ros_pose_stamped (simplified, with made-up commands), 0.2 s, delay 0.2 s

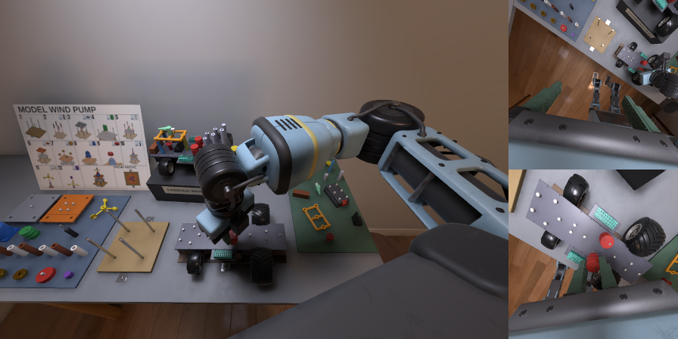R 390 -44 125, 0 0 -100, 47 -88 0, 22. L 367 225 464, 0 0 -100, 0 -100 0, 110. Base. Head -20 45. Camera 190 -28 534, 67 -24 -71, -34 -94 0
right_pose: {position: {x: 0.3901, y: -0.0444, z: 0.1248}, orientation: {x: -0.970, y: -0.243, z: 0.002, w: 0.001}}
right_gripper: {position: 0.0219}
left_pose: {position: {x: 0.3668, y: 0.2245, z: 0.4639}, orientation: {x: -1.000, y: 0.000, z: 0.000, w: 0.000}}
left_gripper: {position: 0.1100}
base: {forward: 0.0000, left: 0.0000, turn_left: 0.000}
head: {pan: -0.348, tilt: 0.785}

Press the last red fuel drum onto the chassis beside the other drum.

right_pose: {position: {x: 0.3910, y: -0.0444, z: 0.1205}, orientation: {x: -0.970, y: -0.245, z: 0.001, w: 0.001}}
right_gripper: {position: 0.0000}
left_pose: {position: {x: 0.3668, y: 0.2249, z: 0.4639}, orientation: {x: -1.000, y: 0.000, z: 0.000, w: 0.000}}
